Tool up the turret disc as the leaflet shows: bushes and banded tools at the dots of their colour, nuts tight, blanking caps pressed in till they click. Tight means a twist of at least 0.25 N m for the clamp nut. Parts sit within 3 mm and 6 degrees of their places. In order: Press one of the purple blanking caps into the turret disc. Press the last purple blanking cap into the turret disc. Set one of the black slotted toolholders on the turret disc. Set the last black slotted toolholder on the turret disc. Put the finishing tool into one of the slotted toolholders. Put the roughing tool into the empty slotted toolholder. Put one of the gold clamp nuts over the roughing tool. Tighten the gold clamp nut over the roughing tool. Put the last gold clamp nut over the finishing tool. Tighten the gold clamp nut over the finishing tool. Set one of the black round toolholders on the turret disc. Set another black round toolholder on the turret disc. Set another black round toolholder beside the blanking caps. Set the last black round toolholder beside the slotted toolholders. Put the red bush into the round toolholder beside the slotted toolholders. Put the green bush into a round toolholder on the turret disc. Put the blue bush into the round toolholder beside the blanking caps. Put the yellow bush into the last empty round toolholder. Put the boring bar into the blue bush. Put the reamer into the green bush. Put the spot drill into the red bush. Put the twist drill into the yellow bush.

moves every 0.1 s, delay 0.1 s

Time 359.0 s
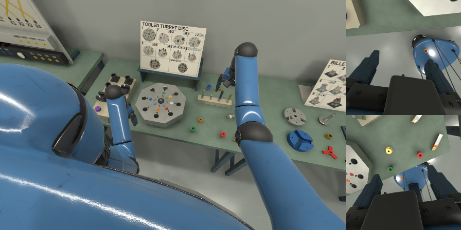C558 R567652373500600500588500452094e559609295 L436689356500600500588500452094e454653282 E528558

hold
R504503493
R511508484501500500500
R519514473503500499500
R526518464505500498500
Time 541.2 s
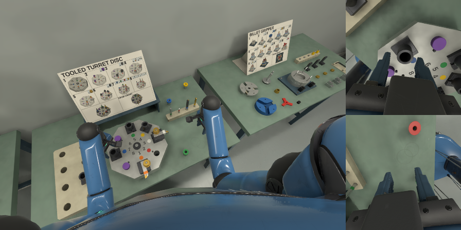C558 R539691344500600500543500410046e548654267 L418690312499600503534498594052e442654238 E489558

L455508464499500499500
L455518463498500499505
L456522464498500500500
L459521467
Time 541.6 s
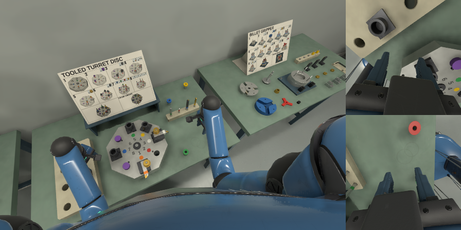C558 R539691344500600500543500410046e548654268 L399694297500600501534499594057e444654234 E489558

L468517474
L478512482
L488507490
L496503496499500500500
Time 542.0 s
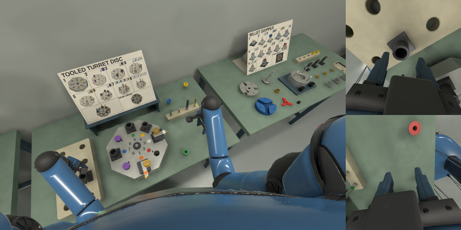C558 R539691344500600500543500410046e548654267 L387701287500600501534499594057e445654233 E489558

hold
hold
L500509500
L500519500
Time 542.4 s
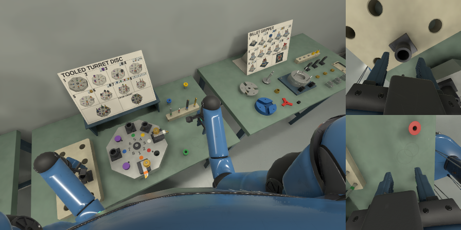C558 R539691344500600500543500410046e548654267 L386701286500600500534500594057e444654233 E489558

L500524500
L499524500
L500520500
L500514500
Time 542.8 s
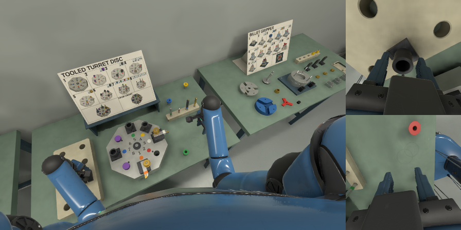C558 R539691344500600500543500410046e548654267 L386712286500600500534500594057e445654233 E489558

L500507499
hold
hold
L500500500500500501470
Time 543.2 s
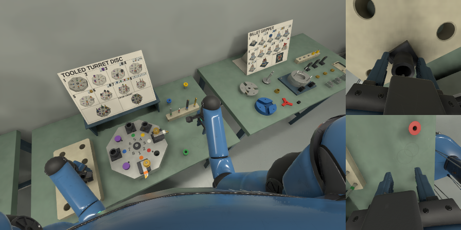C558 R539691344500600500543500410046e548654267 L386715286500600500534500594057e445654232 E489558

hold
L500499500500500500500
L500499500
hold
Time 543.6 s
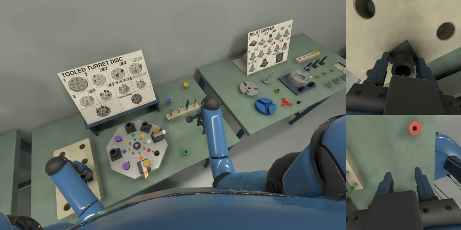C558 R539691344500600500543500410046e548654267 L386715286500600500534500594050e445654232 E489558

hold
hold
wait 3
L500485500
L500470500
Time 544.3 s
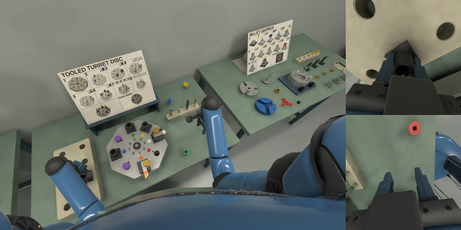C558 R539691344500600500543500410046e548654267 L386715286500600500534500594038e445654232 E489558

L500459501
L503452501501502501500
L510448504503508503500
L520451508505515506500
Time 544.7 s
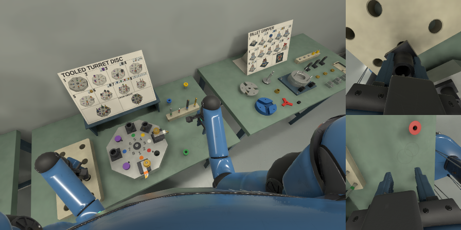C558 R539691344500600500543500410046e548654267 L386702286500600500534500594038e445654233 E489558

L533463513505523505500
L543475516503529503500
L547486516501533502500
L548494517500534501500
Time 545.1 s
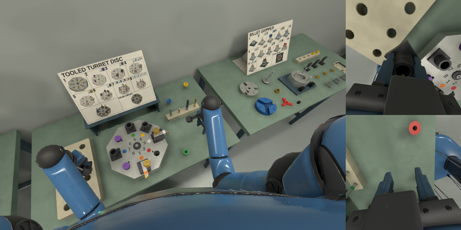C558 R539691344500600500543500410046e548654267 L400683292494600508564498577038e448654228 E489558

L549498517500534501500
L549499517500534501500
L549499516500534501500
L549498516500534501500
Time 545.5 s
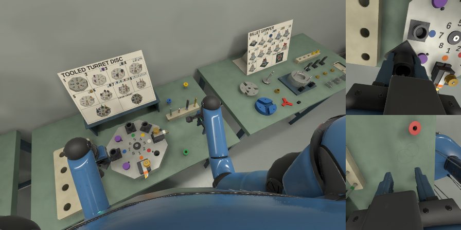C558 R539691344500600500543500410046e548654267 L421682299496599510594500535038e447654223 E489558

L550498517500534501500
L550499517500534500500
L549499517500534500500
L549499516501534501500
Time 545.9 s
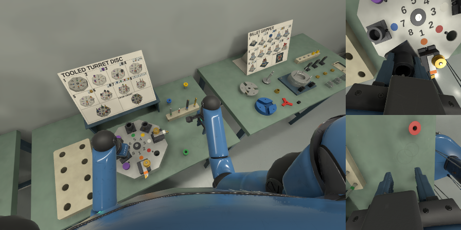C558 R539691344500600500543500410046e548654267 L443683306499599510599502484038e444654226 E489558

L549499516501534501500
L547500515500534502500
L544504514498534502500
L538507512496533502500
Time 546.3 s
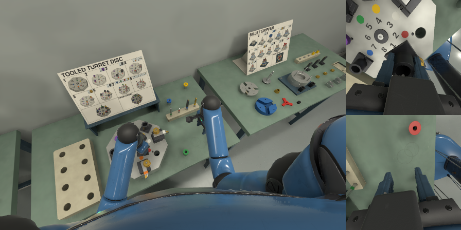C558 R539691344500600500543500410046e548654267 L464684313502599510577505437038e444654235 E489558

L527510508495527503500
L515511504495520503500
L506506501496511501500
hold
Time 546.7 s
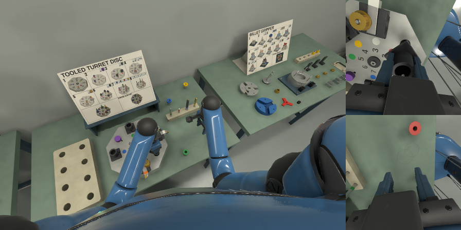C558 R539691344500600500543500410046e548654267 L476689316500600501545501411038e448654244 E489558

hold
hold
hold
hold
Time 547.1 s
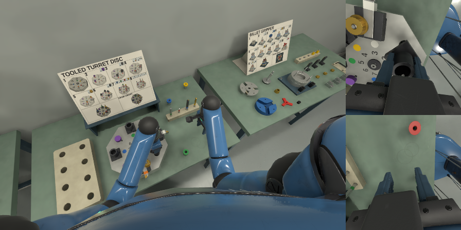C558 R539691344500600500543500410046e548654267 L477689317500600500543500410038e448654246 E489558

L501498500
L501498499
hold
hold
hold
